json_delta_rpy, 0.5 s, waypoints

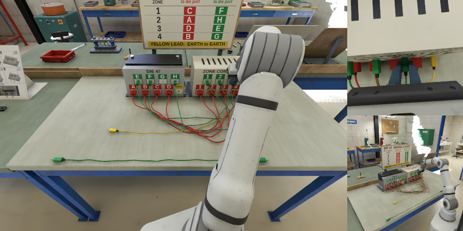R 604 -391 118, 41 -13 -90, -30 -95 0, 15. Base. Camera 3 125 550, 70 -22 -68, -30 -95 0

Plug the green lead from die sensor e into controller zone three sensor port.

{"arm": {"position": {"x": -1.7, "y": 0.6, "z": 0.7}, "rotation": {"roll": 0.1, "pitch": 0.4, "yaw": 0.0}, "grip": 0.28}}
